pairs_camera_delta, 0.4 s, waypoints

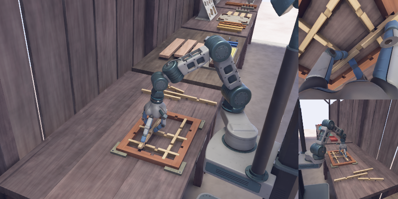R 16 141 1409, -11 85 52, -92 -29 27, 8, tips 0 -14 156, 121 0 140, 0 12 156, -120 0 141. Base. Camera 876, 4 -86 -50

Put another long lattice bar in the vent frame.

position x=+0 y=+7 z=+4 rotation rx=+0.0 ry=+0.0 rz=+0.0 grip=-8 thumb thumb_x=+0 thumb_y=+19 thumb_z=-11 index index_x=-7 index_y=+0 index_z=+6 middle middle_x=+0 middle_y=-27 middle_z=-19 ring ring_x=+7 ring_y=+0 ring_z=+5 | base forward=+0 left=+0 turn_left=+0.0
